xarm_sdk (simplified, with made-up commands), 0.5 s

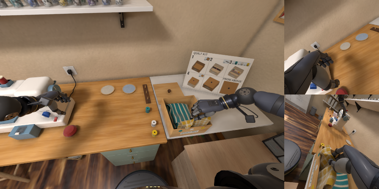R 366 -334 156, -2 19 -98, 28 94 18, 0, tips 21 58 119, 20 73 125, 4 45 123, -12 53 120, -27 58 109. L 488 323 226, 13 -14 -98, -99 1 -14, 54, tips 15 -12 125, 21 -81 125, 4 -81 125, -13 -82 122, -28 -84 109. Base. Head -8 48. Camera 129 -11 657, 66 -9 -74, -14 -99 0
right.set_servo_cartesian([365.6, -334.2, 156.4, 169.7, -4.3, 164.5])
right.set_gripper_position(0)
right.move_thumb(21.4, 58.3, 118.8)
right.move_index(20.2, 72.8, 124.9)
right.move_middle(4.3, 44.8, 123.3)
right.move_ring(-11.8, 53.5, 120.4)
right.move_little(-27.2, 58.3, 109.0)
left.set_servo_cartesian([488.3, 323.3, 226.1, -172.2, -7.7, -91.4])
left.set_gripper_position(481)
left.move_thumb(14.7, -12.0, 124.5)
left.move_index(21.2, -81.3, 125.2)
left.move_middle(3.7, -81.5, 125.3)
left.move_ring(-12.8, -81.9, 121.9)
left.move_little(-28.0, -84.4, 109.3)
base.move(0.0, 0.0, 0.0)
head.move(-8.0, 47.9)

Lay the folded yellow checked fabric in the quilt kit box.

right.set_servo_cartesian([404.1, -334.4, 119.2, 170.9, 3.7, 164.6])
right.set_gripper_position(2)
right.move_thumb(18.8, 74.4, 108.6)
right.move_index(20.2, 58.8, 121.2)
right.move_middle(4.5, 40.5, 119.9)
right.move_ring(-11.9, 53.5, 119.7)
left.set_servo_cartesian([488.4, 323.6, 226.0, -172.2, -7.7, -91.4])
left.move_thumb(14.8, -12.2, 124.5)
left.move_index(21.2, -81.5, 125.2)
left.move_middle(3.8, -81.6, 125.3)
left.move_ring(-12.8, -82.1, 121.9)
left.move_little(-27.9, -84.4, 109.3)
base.move(-0.1, 0.0, 0.0)
